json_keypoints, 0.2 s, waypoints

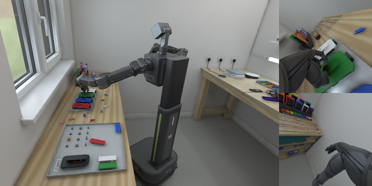R 480 -266 1083, 0 -1 -100, 100 0 0, 81, tips 13 -11 103, 20 90 104, 5 89 105, -8 34 55, -18 33 50. L 517 464 845, 1 0 -100, -84 55 0, 5, tips 8 -26 91, 22 -50 92, 6 -38 60, -8 -34 55, -18 -33 49. Base. Camera -818 1040 1525, 66 -62 -42, -66 -75 8
{"right": {"points": [480.6, -265.4, 1203.1, 430.2, -266.3, 1083.1, 530.8, -266.0, 1083.1], "thumb": [12.7, -10.7, 103.2], "index": [20.0, 89.6, 103.9], "middle": [5.1, 89.1, 105.0], "ring": [-8.0, 34.2, 55.2], "little": [-18.0, 32.9, 50.2]}, "left": {"points": [516.2, 463.4, 965.2, 506.4, 470.6, 845.1, 527.4, 456.9, 845.2], "thumb": [7.9, -26.2, 90.9], "index": [22.2, -49.9, 92.4], "middle": [5.6, -37.7, 60.1], "ring": [-8.0, -34.0, 54.5], "little": [-18.0, -33.3, 48.9]}, "base": [0.0, 0.0, 0.000]}

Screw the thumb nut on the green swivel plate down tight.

{"right": {"points": [481.0, -265.1, 1203.0, 430.7, -266.1, 1083.1, 530.9, -265.7, 1083.0], "thumb": [12.7, -10.8, 103.3], "middle": [5.0, 89.3, 104.9], "ring": [-8.0, 34.4, 54.5], "little": [-17.9, 32.9, 49.6]}, "left": {"points": [516.9, 463.7, 964.0, 506.6, 471.1, 844.0, 528.5, 456.8, 844.1], "thumb": [3.9, -25.2, 90.9], "index": [25.2, -51.9, 92.5], "middle": [5.6, -37.7, 60.2], "ring": [-8.1, -34.0, 54.7], "little": [-17.6, -33.3, 48.5]}}
